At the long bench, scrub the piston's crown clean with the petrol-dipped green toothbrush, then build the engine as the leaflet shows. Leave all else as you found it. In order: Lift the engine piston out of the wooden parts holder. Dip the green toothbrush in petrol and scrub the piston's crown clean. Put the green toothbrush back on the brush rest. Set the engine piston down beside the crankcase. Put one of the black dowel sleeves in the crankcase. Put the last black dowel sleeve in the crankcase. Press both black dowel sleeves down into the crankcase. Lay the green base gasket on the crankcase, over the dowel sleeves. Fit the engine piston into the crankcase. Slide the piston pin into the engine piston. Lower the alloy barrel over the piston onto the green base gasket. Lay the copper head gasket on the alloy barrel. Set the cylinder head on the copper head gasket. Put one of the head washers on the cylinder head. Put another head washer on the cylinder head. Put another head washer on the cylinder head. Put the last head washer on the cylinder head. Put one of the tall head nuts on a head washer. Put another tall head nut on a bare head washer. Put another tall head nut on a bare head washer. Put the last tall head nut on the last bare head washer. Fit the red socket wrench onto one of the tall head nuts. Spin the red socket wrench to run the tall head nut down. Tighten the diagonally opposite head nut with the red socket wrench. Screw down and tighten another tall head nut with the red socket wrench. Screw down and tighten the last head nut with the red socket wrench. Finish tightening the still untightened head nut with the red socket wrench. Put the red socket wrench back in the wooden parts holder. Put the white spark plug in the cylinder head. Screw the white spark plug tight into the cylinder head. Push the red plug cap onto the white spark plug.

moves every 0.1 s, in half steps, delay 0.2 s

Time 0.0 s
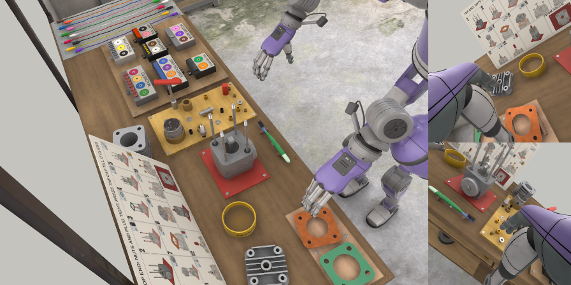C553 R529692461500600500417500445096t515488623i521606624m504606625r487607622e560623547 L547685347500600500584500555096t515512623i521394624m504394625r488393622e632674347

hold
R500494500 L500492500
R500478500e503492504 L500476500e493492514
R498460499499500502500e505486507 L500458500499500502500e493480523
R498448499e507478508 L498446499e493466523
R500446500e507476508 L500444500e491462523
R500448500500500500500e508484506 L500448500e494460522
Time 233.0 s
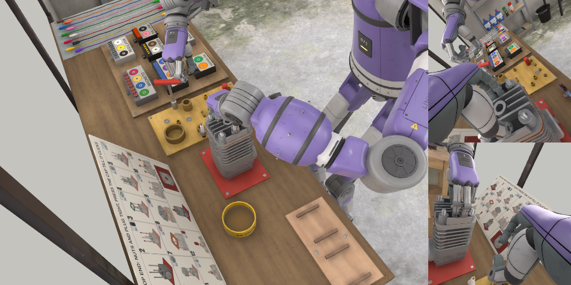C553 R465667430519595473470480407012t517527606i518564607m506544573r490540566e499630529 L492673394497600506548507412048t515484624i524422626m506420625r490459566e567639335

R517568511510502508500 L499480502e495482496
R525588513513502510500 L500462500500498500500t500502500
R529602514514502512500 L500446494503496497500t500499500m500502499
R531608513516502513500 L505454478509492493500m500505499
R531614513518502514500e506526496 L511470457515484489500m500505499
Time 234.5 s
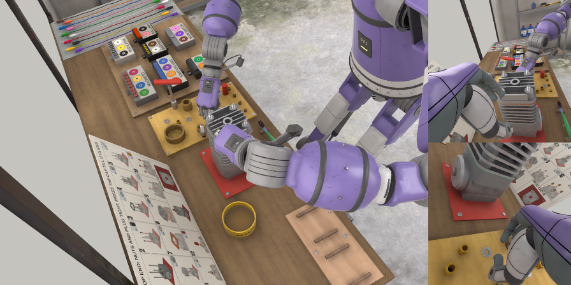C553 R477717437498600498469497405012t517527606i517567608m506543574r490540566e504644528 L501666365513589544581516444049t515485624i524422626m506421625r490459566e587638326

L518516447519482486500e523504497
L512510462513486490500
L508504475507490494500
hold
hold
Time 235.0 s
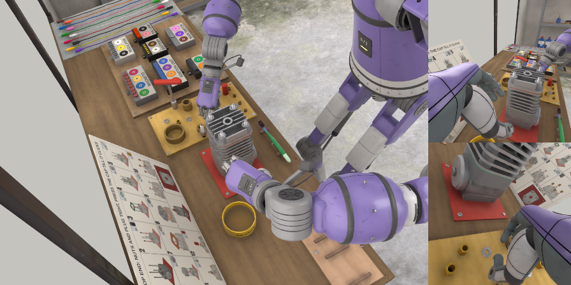C553 R477717437498600498469497405012t517527606i517567608m506543574r490540566e504644528 L506669352514579560591514461049t515485624i524422626m506421625r490459566e593638325

hold
hold
R505508498
R510518496
R510528496
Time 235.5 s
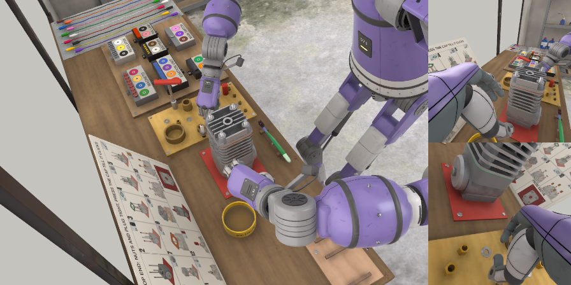C553 R477718437498600498469497405012t517527606i517567608m506543574r490540566e504645528 L506669352514578561591513462049t515485624i524422626m506421625r490459566e593638325

R508532497
R504528500
R502520501
R500510500
hold
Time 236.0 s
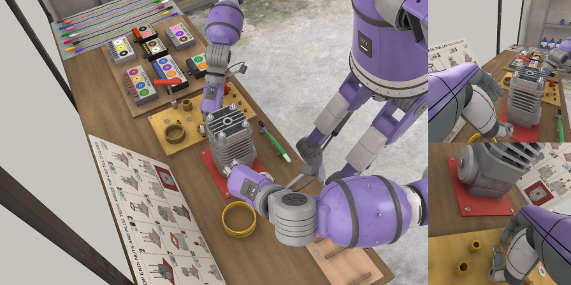C553 R479725436498600498469497405012t517527606i517567608m506543574r490540566e505648526 L506669352514578561591513462049t515485624i524422626m506421625r490459566e593638325

Ri500501500
hold
Rt500503500i500498500
Rt501505500i501495500
hold
Ri500495500
Ri500496500
Rt500501501i500496501
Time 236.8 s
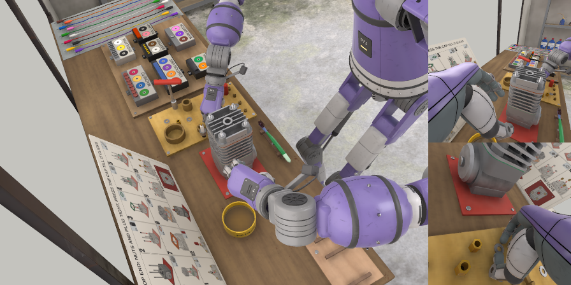C553 R479725436498600498469497405006t517531606i518563607m506543574r490540566e505649526 L506669352514578561591514462049t515485624i524422626m506421625r490459566e593638325

Ri500500501
Rt500500499i500498499m500500499r500500499
Rt500502498i500497498m500500497r500500497
hold
Rt500504499i501496499m500500497r500500497
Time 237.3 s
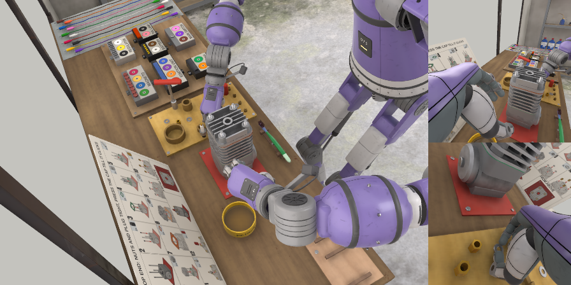C553 R479725436498600498469497405005t518532606i518560608m506543573r490541566e505649526 L506669352514578561591514462049t515485624i524422626m506421625r490459566e593638325

Rt500503499m500500497r500500497
Rm500500497
R501494503m500500497r500500497
R501486503
R498476499m500500497r500501497
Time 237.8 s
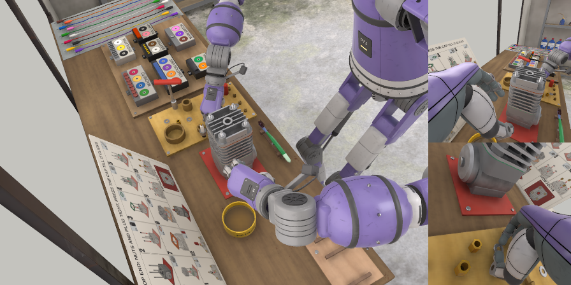C553 R479725436498600498469497405004t518532606i518560608m506543568r490541561e505648526 L506669352514578561591514462049t515485624i524422626m506421625r490459566e593638325

R498466495
R495446491
R493426486
R489408474
R486396460e472470480
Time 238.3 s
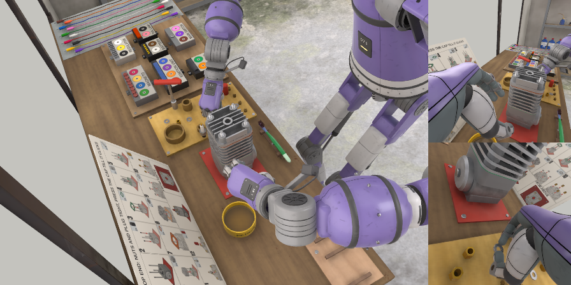C553 R478714435498600498469497405004t518532607i519560608m506543565r490542558e504644528 L506669352514578561591514462049t515485624i524422626m506421625r490459566e593638325

R485392446e465474464
R484392435e460480451
R486402429e459484437
R491406423
R497410412
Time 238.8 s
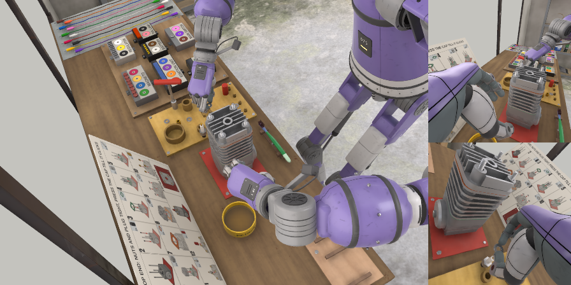C553 R474687422498600498469497405004t518532607i519560608m506543565r490542558e494638517 L506670352514578561591513462049t515485624i524422626m506421625r490459566e593638325

R506422407
R520436400
R535454395
R548484410e488494408
R555510430
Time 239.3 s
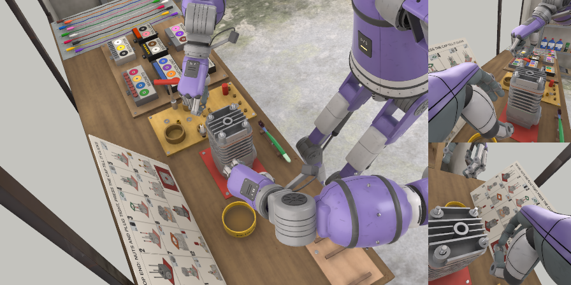C553 R477666397498600498469498405004t518532607i519560608m506543565r490542558e486634491 L506669352514578560591513462049t515485624i524422626m506421625r490459566e593638325

R544524456 L500500500
R524524479
R512518492
hold
hold
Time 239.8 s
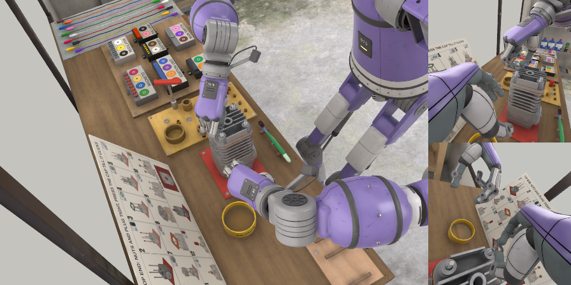C553 R487669383498600498469498405004t518532607i519560608m506543565r490542558e486636480 L506669352514578560591514462049t515485624i524422626m506421625r490459566e593638325

hold
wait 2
R499502502
R498504504
R499506502
R500506500
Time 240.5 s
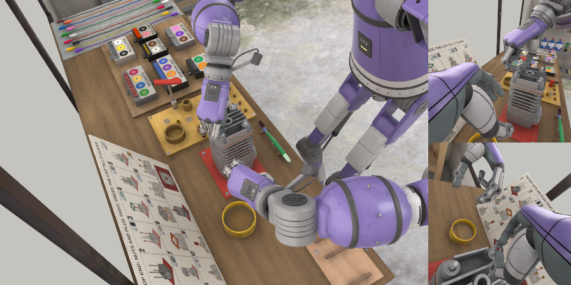C553 R487670383498600498469497405004t518532607i519560608m506543565r490542558e486637481 L506670352514578561591514462049t515485624i524422626m506421625r490459566e593638325

R500504500
R500504500
R500506500
R500506500
R500504500
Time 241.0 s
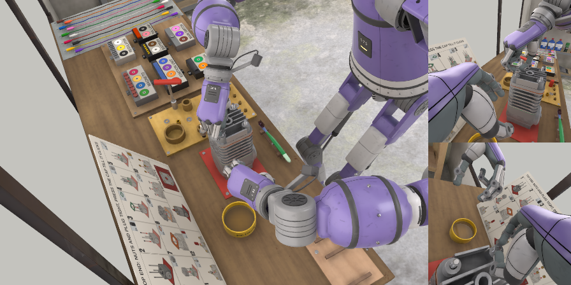C553 R487671383498600498469497405004t518532607i519560608m506543565r490542558e486637481 L506669352514578561591514462049t515485624i524422626m506421625r490459566e593638325

hold
hold
R500508500i500497498m500501500r500501500
R500512500t500501500i500499500r500501500
R500498500t500499500i500501500m500499500r500499500
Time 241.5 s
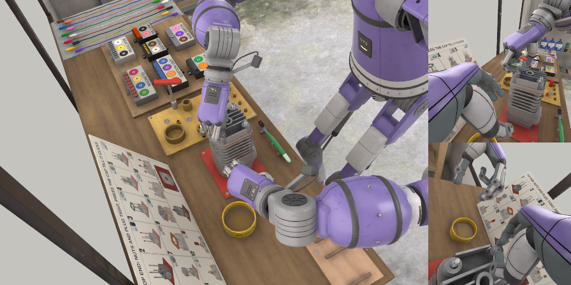C553 R487672383498600498469497405004t518532607i518560608m506544565r490542558e487638481 L506669352514578561591514462049t515485624i524422626m506421625r490459566e593638325

R498476504t500498500m500499500r500499500
R496464520500496500500t500497500i500503500
R493466543501490503500t499495500i499507500m500500504r500499504
R491476574501482503500t500496500i499506500m500500506r500499506
R488488601499476502500t500498500m500500506r500499506
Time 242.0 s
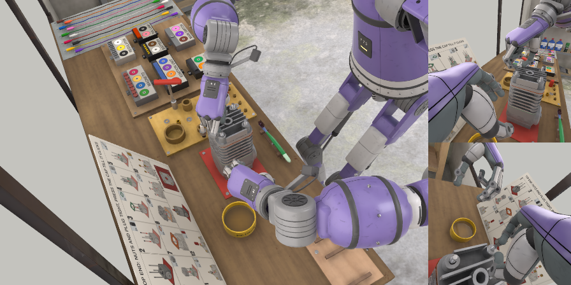C553 R486667388497600498473497404009t518529607i518564608m506543566r490541559e486635485 L506670352514578561591514462049t515485624i524422626m506421625r490459566e593638325

R489506616499472502500m500500505r500500504e519486622
R492522620500472504500e532486626
R496536615501472503500m500501502r500500502
R500550610501472503500
R504564606501472503500
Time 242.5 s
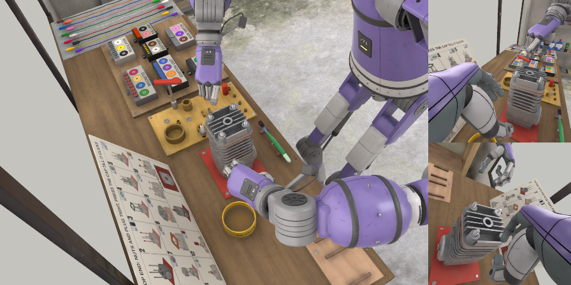C553 R484669417494600497497496400013t518527607i517567608m506543573r490540565e492632516 L506669352514578561591514462049t515485624i524422626m506421625r490459566e593638325

R509574599501472503500m500500501
R513584588501472503500
R516594576500472504500
R520600562500472504500
R521606554500472504500
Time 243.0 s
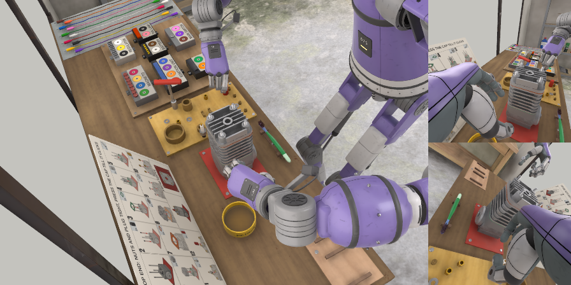C553 R487690442492600495523497403013t518527607i517567608m506544574r490540566e505631536 L506669352514578561591514462049t515485624i524422626m506421625r490459566e593638325

R521600539500474504500
R520588525501478503500
R514564512499482502500e498520490
R508542506499488502500
R501520503
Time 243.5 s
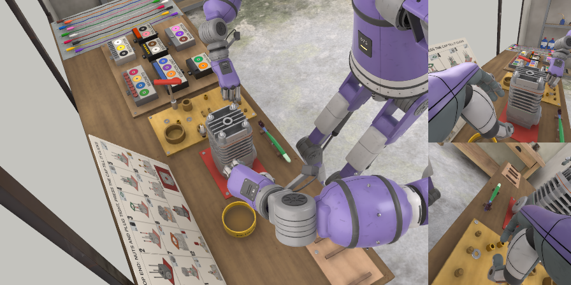C553 R492714451491599492543497410013t518527607i517567608m506544574r490540566e509637537 L506670352514578561591513462049t515485624i524422626m506421625r490459566e593638325

hold
R500500500
hold
hold
R506508502
R511518505
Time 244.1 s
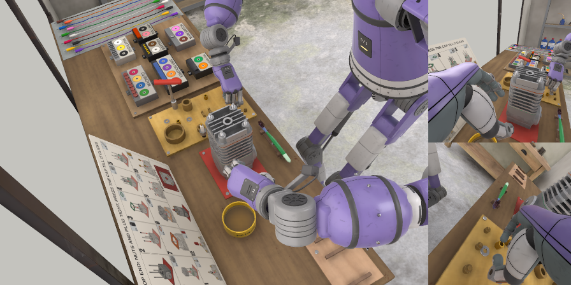C553 R492717452490599492545498411013t518527607i517567608m506544574r490540566e508638537 L506669352514578561591514462049t515485624i524422626m506421625r490459566e593638325

R511528505
R507530505
R503526503
R502520501
R503512499
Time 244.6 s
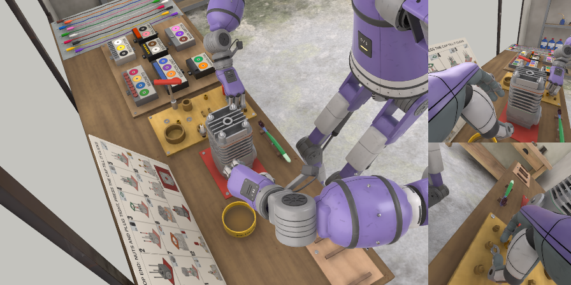C553 R494723453490599492545498411013t518527607i517567608m506544574r490540566e509640536 L506670352514578561591513462049t515485624i524422626m506421625r490459566e593638325

hold
hold
Rt500505500i500495500
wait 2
Ri500495500
hold
